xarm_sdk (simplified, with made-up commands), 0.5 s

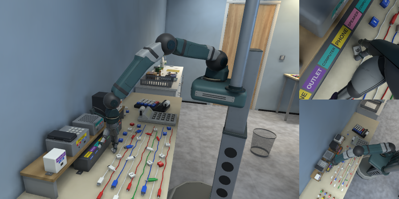R 435 498 856, -5 60 -80, 7 -80 -60, 96, tips 20 -13 123, 26 143 98, 3 113 124. Base. Camera -61 1110 1373, 40 -86 -32, -90 -43 5
arm.set_servo_cartesian([434.6, 498.4, 856.0, -143.1, 0.1, 4.8])
arm.set_gripper_position(850)
arm.move_thumb(20.0, -12.8, 122.9)
arm.move_index(25.9, 142.9, 98.0)
arm.move_middle(3.5, 113.3, 124.2)
base.move(0.0, 0.0, 0.0)

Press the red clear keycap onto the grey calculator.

arm.set_servo_cartesian([441.2, 498.9, 856.1, -143.1, 0.0, -0.3])
arm.move_thumb(20.0, -13.0, 123.1)
arm.move_index(26.6, 144.0, 96.2)
arm.move_middle(4.1, 113.4, 124.3)
